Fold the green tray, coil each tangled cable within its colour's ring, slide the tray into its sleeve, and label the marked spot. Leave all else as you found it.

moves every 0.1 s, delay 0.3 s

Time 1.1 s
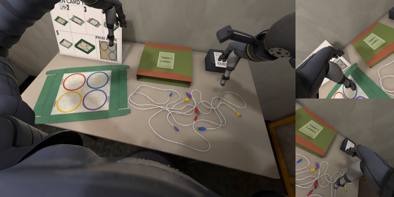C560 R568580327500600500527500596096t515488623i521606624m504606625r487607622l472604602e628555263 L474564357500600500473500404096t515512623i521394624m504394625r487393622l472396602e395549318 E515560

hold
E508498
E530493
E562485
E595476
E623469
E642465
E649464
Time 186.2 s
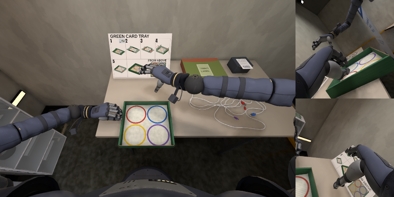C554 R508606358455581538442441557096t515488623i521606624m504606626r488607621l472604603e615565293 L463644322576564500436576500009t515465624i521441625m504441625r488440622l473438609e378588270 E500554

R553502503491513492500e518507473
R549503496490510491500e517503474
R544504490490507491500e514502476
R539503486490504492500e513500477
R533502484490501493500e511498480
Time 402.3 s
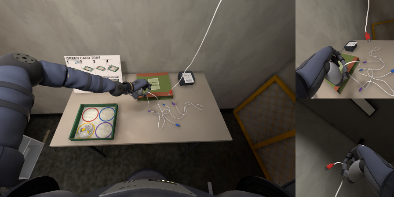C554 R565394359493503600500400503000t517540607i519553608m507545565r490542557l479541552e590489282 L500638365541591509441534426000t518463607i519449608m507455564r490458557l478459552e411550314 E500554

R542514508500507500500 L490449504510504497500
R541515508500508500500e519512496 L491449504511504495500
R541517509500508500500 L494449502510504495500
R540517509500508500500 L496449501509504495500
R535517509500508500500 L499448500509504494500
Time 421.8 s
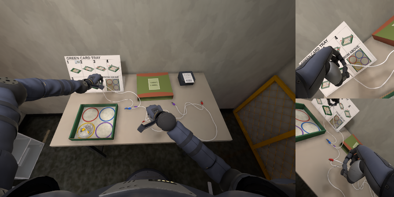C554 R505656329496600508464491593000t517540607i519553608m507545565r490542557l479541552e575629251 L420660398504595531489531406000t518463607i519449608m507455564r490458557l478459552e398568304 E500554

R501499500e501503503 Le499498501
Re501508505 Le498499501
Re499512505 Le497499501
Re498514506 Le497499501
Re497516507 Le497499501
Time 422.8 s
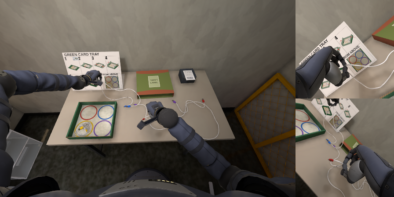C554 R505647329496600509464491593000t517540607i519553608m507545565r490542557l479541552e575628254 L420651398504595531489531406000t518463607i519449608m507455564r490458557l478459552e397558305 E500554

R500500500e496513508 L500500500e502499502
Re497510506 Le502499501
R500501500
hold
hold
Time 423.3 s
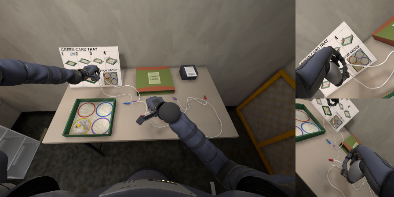C554 R505637329496600509464491593000t517540607i519553608m507545565r490542557l479541552e573628259 L420641398504595531489531406000t518463607i519449608m507455564r490458557l478459552e396548305 E500554

hold
hold
R492508500499500499500 L492509501498503501500
R483515500498500499500e493502508 L484517502497505501500
R477521501497500499500e496498516 L477522503496506500500
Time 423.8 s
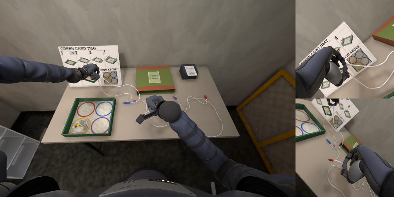C554 R505636329496600509464491593000t517540607i519553608m507545565r490542557l479541552e573627260 L420640398504595531489531406000t518463607i519449608m507455564r490458557l478459552e396547305 E500554

R475524502497500499500e498495519 L474522503496507500500
R475526502498500499500e493496513 L473522503497506501500
R476527500498500499500 L473521501498506501500
R477527499498501500500 L474518501498505501500
R477528499498503500500 L475516501499504501500
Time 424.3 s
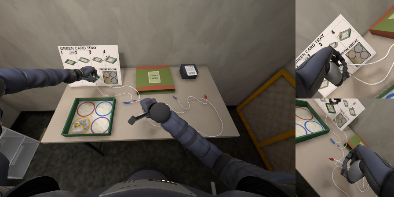C554 R495645329499600504464496593000t517540607i519553608m507545565r490542557l479541552e570626266 L410649399505597524479525405000t518463607i519449608m507455564r490458557l478459552e392565300 E500554

R479528499498504499500 L485511501500503500500
R483525500498504499500 L494505500
R489516500499503500500
R496506499
hold
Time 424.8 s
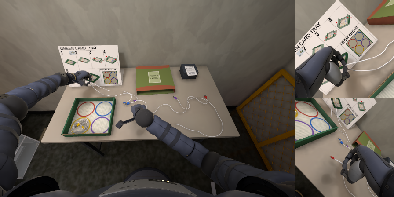C554 R483659329500600500468500595000t517540607i519553608m507545565r490542557l479541552e559627265 L399657399506598521472522407000t518463607i519449608m507455564r490458557l478459552e395580297 E500554

hold
L500500500
hold
R500501500 L500501500
R500506500e501506501 L500505500e500510499
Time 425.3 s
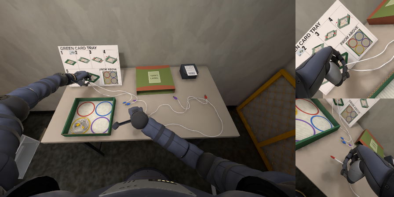C554 R481662329500600500470500595000t517540607i519553608m507545565r490542557l479541552e557628264 L399657399506597522472522407000t518463607i519449608m507455564r490458557l478459552e395579297 E500554

R501514500e501514501 L501513500e500517498
R501521500e501520500 L500522500e501523500
R500526500e500522499 L500526501e505526501
R500525500e500521499 L500526500e504525501
R500521500e500520500 L500521500e501521500
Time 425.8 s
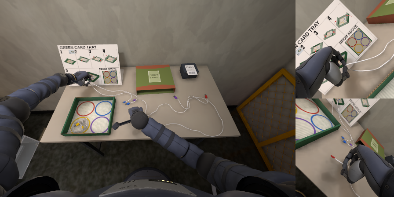C554 R481663329500600500470500595000t517540607i519553608m507545565r490542557l479541552e557628265 L399657399506597521472522407000t518463607i519449608m507455564r490458557l478459552e395581297 E500554

R500520500e500520500 L500519500e500520500
R500520500e500520500 L500519500e500520500
R500519500e500520500 L500519500e499519500
R500514500e500520501 L500514500e495515499
Re500513502 Le495508499
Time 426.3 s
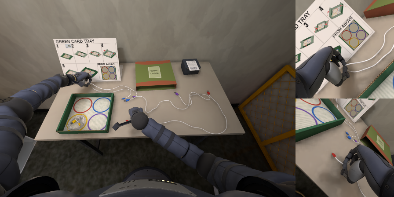C554 R481664329500600500470500595000t517540607i519553608m507545565r490542557l479541552e557629264 L399659399506597522472522407000t518463607i519449608m507455564r490458557l478459552e396583297 E500554

hold
hold
hold
hold
L500501500
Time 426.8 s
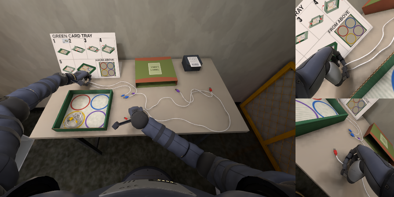C554 R481662329500600500470500595000t517540607i519553608m507545565r490542557l479541552e557627265 L399657399506597522472522407000t518463607i519449608m507455564r490458557l478459552e395580297 E500554

R496501501500498500500 L498503501
R488502503500495500500 L495507502499500500500
R480504506500488500500 L493510503497500500500
R476505508500478500500 L493511503497500500500
R479505509500468500500 L496508502
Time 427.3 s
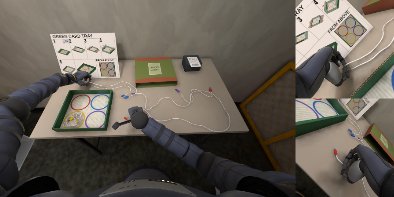C554 R481662329500600500469500595000t517540607i519553608m507545565r490542557l479541552e557627265 L398657399506597522472522407000t518463607i519449608m507455564r490458557l478459552e395581297 E500554

R489504508500460501500 L499504500
R498504506500456501500
R501502504500458501500
R501501503500461501500
R501501503500463501500
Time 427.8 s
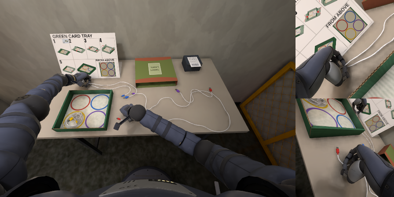C554 R471665333501600500424501566000t517540607i519553608m507545565r490542557l479541552e560620281 L396662400506598519472520406000t518463607i519449608m507455564r490458557l478459552e406585302 E500554

R501501502500465501500
R500501501499465500500 L500500500
R501501501499464500500
R501502501500462500500
R501502500500463500500e470481516
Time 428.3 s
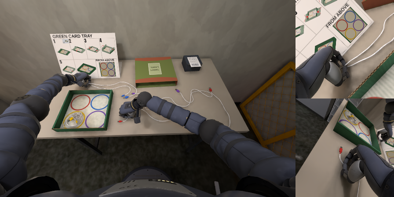C554 R471666335500600501400500502000t517540607i519553608m507545565r490542557l479541552e560609295 L396662400506598519472519406000t518463607i519449608m507455564r490458557l478459552e406585302 E500554

R501502499500466500500e470476518
R502502500500475500500e476477515
R502502500500487500500
hold
hold
